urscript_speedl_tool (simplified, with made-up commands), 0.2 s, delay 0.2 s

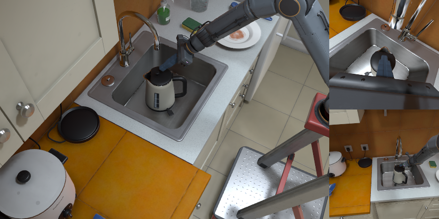R -1 1193 1039, -68 74 -1, -1 1 100, 0. Camera 2189, 1 83 56, 100 -1 0

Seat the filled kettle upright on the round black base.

speedl(in_tool([-0.202, 0.001, -0.088, -0.02, -0.28, -0.01]), a=5)
rq_move(160)
